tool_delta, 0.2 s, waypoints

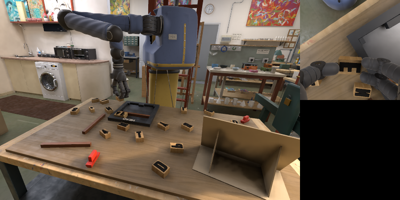R -181 312 849, 0 100 1, 65 1 -76, 39, tips 0 -31 159, 15 30 160, -15 30 160. Base. Camera 1266, 1 36 93, 100 -3 0

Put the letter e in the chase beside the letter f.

R481571494499499403485t500511495i500491497m500491497 B500500500
